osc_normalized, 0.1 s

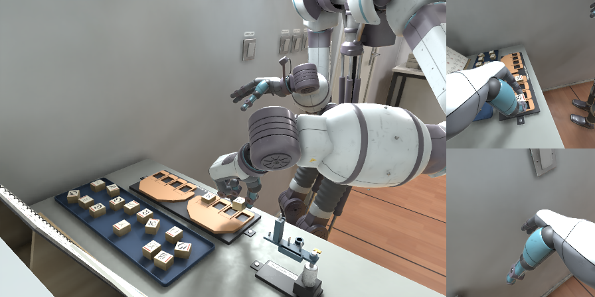R 335 -85 145, 82 -3 -58, -4 -100 0, 119, tips 21 -14 152, 30 130 154, 6 130 155. L 480 435 67, -30 -20 -93, -70 71 8, 8, tips 22 -39 153, 23 -79 155, 9 -55 79. Base. Camera 684 1030 474, -23 -88 -41, -97 23 4

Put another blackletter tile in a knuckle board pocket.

[0.000, 0.000, 0.000, 0.000, 0.000, 0.000, -1.00, 0.000, 0.000, 0.000, 0.000, 0.000, 0.000, 0.000, 0.000, 0.000, -0.012, 0.000, -0.028, 0.001, -0.006, -0.049, 1.00, 0.000, 0.000, 0.000, 0.000, 0.000, 0.000, 0.000, 0.000, 0.000, 0.000, 0.000, 0.000]
